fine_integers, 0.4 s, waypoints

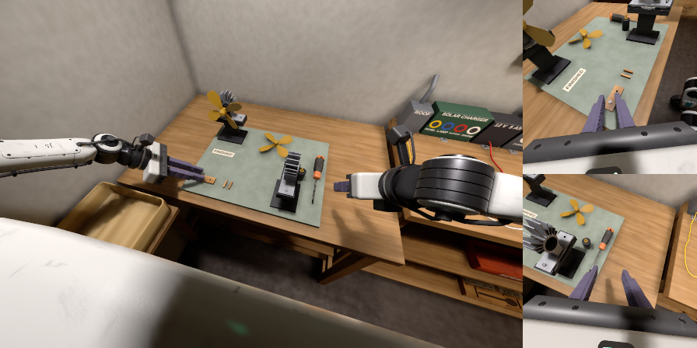R 455 -138 148, 52 13 -84, 24 -97 0, 56. L 458 329 40, 38 -60 -70, -84 -54 0, 24. Base. Head 15 53. Camera 141 19 555, 58 16 -80, 26 -97 0
45541,-13794,14824,-29298,-3600,-8519,5646,45814,32874,3954,22783,-12485,9565,2358,0,0,0,2629,9266

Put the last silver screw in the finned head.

45524,-13705,14832,-29298,-3597,-8517,5646,45828,32910,3883,22860,-12497,9429,0,-68,-12,10,2741,9148
